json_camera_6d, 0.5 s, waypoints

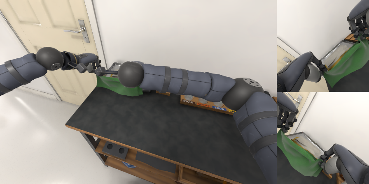R -14 -56 558, 4 44 90, 13 -89 44, 0, tips 18 43 122, 23 57 127, 5 57 125, -13 48 122, -27 49 109. L -195 -97 598, 14 46 88, -44 82 -36, 0, tips 9 -47 120, 21 -47 125, 4 -60 124, -13 -48 122, -28 -50 109. Base. Head 7 46. Camera 521, 0 -70 -72
{"right": {"position": [-0.014, -0.056, 0.558], "rotation": [-0.991, -0.098, 0.089, 0.127, -0.891, 0.436], "gripper": 0.000, "thumb": [0.018, 0.043, 0.122], "index": [0.023, 0.057, 0.127], "middle": [0.005, 0.057, 0.125], "ring": [-0.013, 0.048, 0.122], "little": [-0.027, 0.049, 0.109]}, "left": {"position": [-0.195, -0.097, 0.598], "rotation": [0.886, 0.335, -0.320, -0.441, 0.821, -0.362], "gripper": 0.000, "thumb": [0.009, -0.047, 0.120], "index": [0.021, -0.047, 0.125], "middle": [0.004, -0.060, 0.124], "ring": [-0.013, -0.048, 0.122], "little": [-0.028, -0.050, 0.109]}, "base": [0.000, 0.000, 0.000], "head": [0.121, 0.799]}

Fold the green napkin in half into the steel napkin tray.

{"right": {"position": [-0.011, -0.066, 0.564], "rotation": [-0.991, -0.094, 0.094, 0.125, -0.899, 0.420], "gripper": 0.000, "thumb": [0.019, 0.067, 0.110], "index": [0.019, 0.032, 0.117], "middle": [0.005, 0.049, 0.121], "ring": [-0.013, 0.048, 0.122], "little": [-0.027, 0.049, 0.109]}, "left": {"position": [-0.192, -0.108, 0.603], "rotation": [0.886, 0.332, -0.323, -0.439, 0.827, -0.353], "gripper": 0.000, "thumb": [0.018, -0.067, 0.110], "index": [0.019, -0.031, 0.117], "middle": [0.004, -0.053, 0.122], "ring": [-0.013, -0.047, 0.122], "little": [-0.028, -0.050, 0.109]}, "base": [0.000, 0.000, 0.000], "head": [0.121, 0.799]}
